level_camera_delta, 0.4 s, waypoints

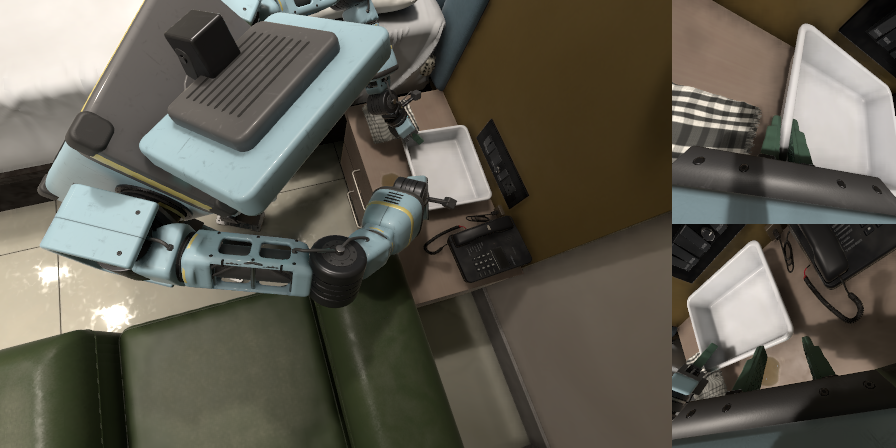R 310 923 393, 45 85 27, 3 29 -96, 50. L 341 1016 662, 71 70 -11, 19 -34 -92, 11. Camera 1049, 6 94 33, 100 -6 0

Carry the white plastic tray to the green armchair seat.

R500500500 L500498498499517501496
